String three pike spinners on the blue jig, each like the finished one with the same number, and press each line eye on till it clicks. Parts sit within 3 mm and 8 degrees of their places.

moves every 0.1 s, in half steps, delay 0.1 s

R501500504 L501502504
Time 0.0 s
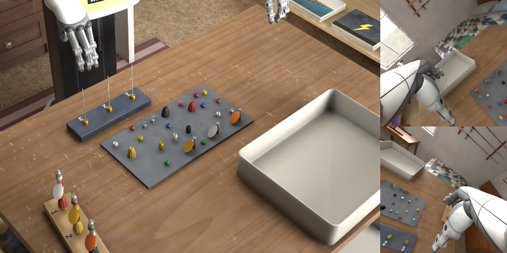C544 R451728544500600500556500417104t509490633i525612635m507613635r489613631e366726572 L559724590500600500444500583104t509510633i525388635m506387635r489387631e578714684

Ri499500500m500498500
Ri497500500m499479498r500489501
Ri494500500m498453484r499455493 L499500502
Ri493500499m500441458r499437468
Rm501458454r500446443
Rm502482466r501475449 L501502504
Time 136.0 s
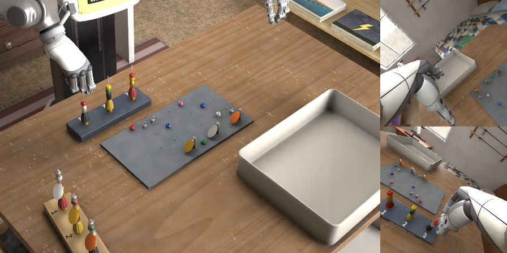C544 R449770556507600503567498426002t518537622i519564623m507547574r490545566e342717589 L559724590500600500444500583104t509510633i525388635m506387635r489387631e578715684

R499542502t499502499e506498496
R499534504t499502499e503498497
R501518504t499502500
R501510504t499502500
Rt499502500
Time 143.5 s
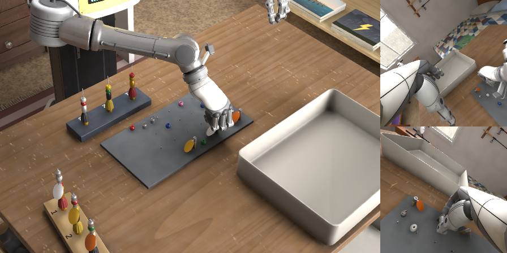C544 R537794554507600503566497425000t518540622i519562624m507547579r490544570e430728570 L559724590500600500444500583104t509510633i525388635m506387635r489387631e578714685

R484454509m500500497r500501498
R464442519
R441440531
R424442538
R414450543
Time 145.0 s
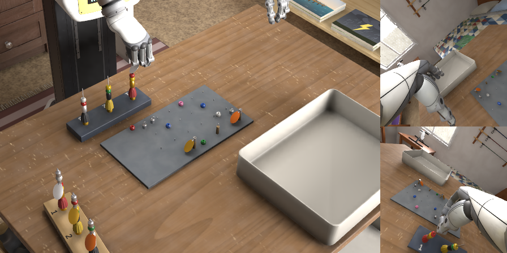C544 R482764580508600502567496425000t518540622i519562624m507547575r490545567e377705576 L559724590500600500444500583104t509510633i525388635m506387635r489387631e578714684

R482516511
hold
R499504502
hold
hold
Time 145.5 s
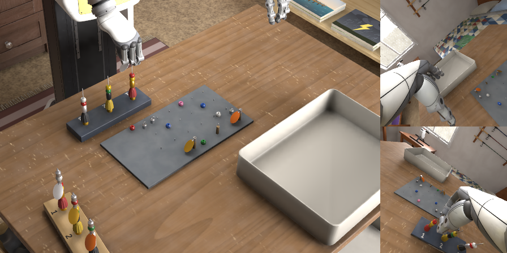C544 R477766582507600502567497426000t518540622i519562624m507547575r490545567e373706576 L559724590500600500444500583104t509510633i525388635m506387635r489387631e578714684

hold
hold
hold
R501502504
hold
R501502503
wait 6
R499504502
R499506502
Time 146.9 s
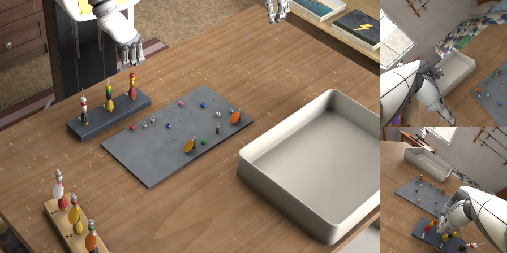C544 R478766582507600502567497426000t518540622i519562624m507547575r490545567e374706576 L559724590500600500444500583104t509510633i525388635m506387635r489387631e578714684

R499508504
R499508504
R499508502
hold
R499504502
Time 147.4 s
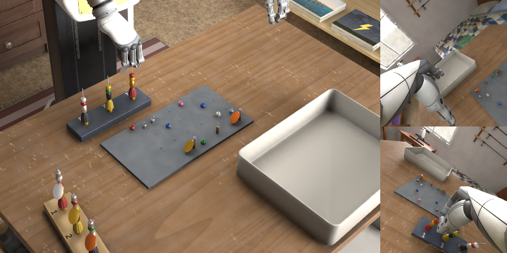C544 R478768582507600502567497425000t518540622i519562624m507547575r490545567e374707576 L559724590500600500444500583104t509510633i525388635m506387635r489387631e578714684

hold
hold
hold
R499512502
R499522504e503500499
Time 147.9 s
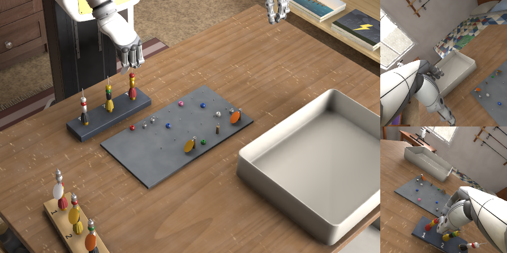C544 R478768582507600502567497425000t518540622i519562624m507547575r490545567e374707576 L559724590500600500444500583104t509510633i525388635m506387635r489387631e578714684

R499530504e505502497
R499530504
R499524502500498500500
R499516502
hold
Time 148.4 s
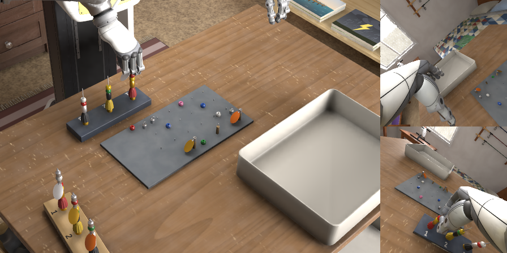C544 R478774582507600503567498426000t518540622i519562624m507547575r490545567e375708575 L559724590500600500444500583104t509510633i525388635m506387635r489387631e578715684

hold
hold
Rt500501500i500499500
Rt500501500i500499500
Rt500499500i500501500
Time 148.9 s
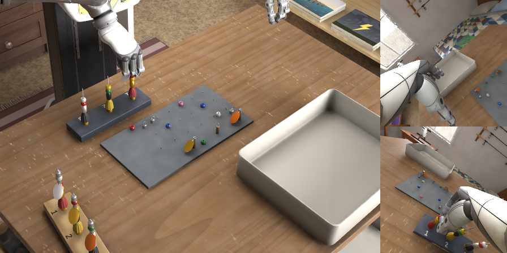C544 R478775582507600503567497426000t518540622i519562624m507547575r490545567e375709575 L559724590500600500444500583104t509510633i525388635m506387635r489387631e578715684

hold
Rt500498500i500501500
Rt500498500i500502500
Rt499495500i499505500
Rt499493500i499507499m500500502r500499502
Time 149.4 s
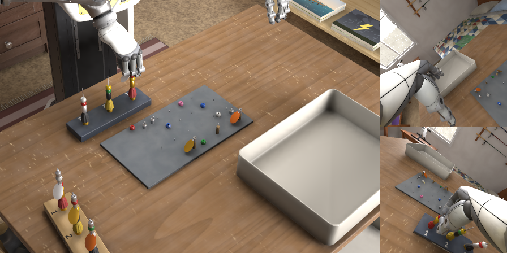C544 R478775582507600503567497426001t518538622i519564624m507547575r490545567e375709575 L559724590500600500444500583104t509510633i525388635m506387635r489387631e578715684

Rr500499503
Rm500500502r500499503
Rt500498500m500500503r500500502
Rm500500503
R499498502r500500501
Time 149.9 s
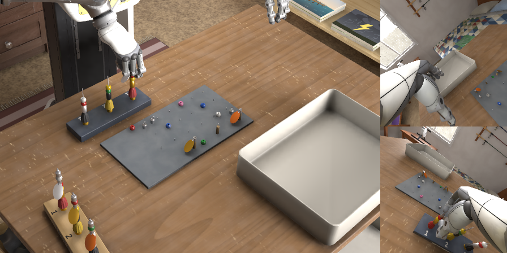C544 R478775582507600503567497426012t517531622i518571623m507547578r490544570e375709575 L559724590500600500444500583104t509510633i525388635m506387635r489387631e578715684

R499490502
R502472501
R504452499
R515446488
R529454472
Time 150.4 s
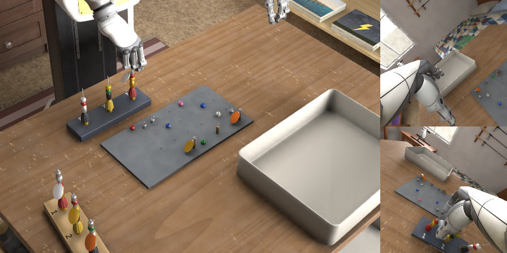C544 R478767582507600503567497426012t516531622i518571623m507547580r490544571e374707576 L559724590500600500444500583104t509510633i525388635m506387635r489387631e578715684

R547474455
R565496440e554502484
R573516430e566510480
R573528428e568520479
R571540429
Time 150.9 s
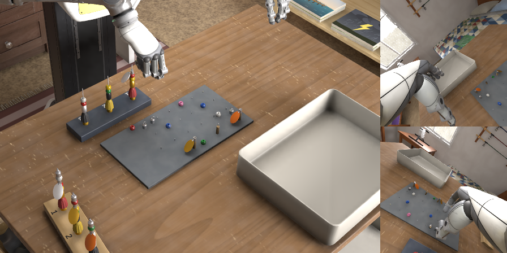C544 R496765564506600504567499426012t516531622i518571623m507547580r490544571e389708572 L559724590500600500444500583104t509510633i525388635m506387635r489387631e578714684

R569546433
R567552432
R567556434
R560558440
R553558448
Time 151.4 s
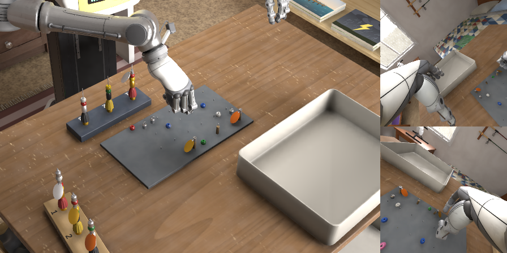C544 R513777548506600504568499426012t516531622i518571623m507547580r490544571e403717568 L559724590500600500444500583104t509510633i525388635m506387635r489387631e578714684

R539552460
R523542476
R510528491
R503516499
R499506502
